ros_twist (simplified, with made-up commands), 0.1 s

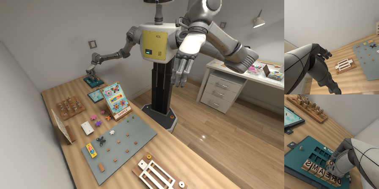R 336 -652 48, 1 0 -100, 95 -31 1, 4, tips 16 36 134, 17 64 136, 7 48 68, -11 47 60. L 593 356 474, 0 0 -100, -100 0 0, 104, tips 9 10 133, 25 -112 135, 7 -113 135, -11 -113 131. Base. Camera 1015 451 712, -65 -43 -63, -52 85 -4

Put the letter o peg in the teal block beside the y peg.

right_twist: {linear: {x: 0.014, y: -0.003, z: -0.011}, angular: {x: 0.03, y: 0.20, z: 0.00}}
right_gripper: {position: 0.003}
right_thumb: {thumb_x: 0.000, thumb_y: -0.040, thumb_z: 0.010}
right_index: {index_x: 0.000, index_y: 0.032, index_z: 0.001}
right_middle: {middle_x: 0.000, middle_y: 0.000, middle_z: 0.000}
right_ring: {ring_x: 0.000, ring_y: 0.000, ring_z: 0.000}
left_twist: {linear: {x: 0.000, y: 0.000, z: 0.000}, angular: {x: 0.00, y: 0.00, z: 0.00}}
left_gripper: {position: 0.104}
left_thumb: {thumb_x: 0.000, thumb_y: 0.000, thumb_z: 0.000}
left_index: {index_x: 0.000, index_y: 0.000, index_z: 0.000}
left_middle: {middle_x: 0.000, middle_y: 0.000, middle_z: 0.000}
left_ring: {ring_x: 0.000, ring_y: 0.000, ring_z: 0.000}
cmd_vel: {linear: {x: 0.000, y: 0.000}, angular: {z: 0.00}}
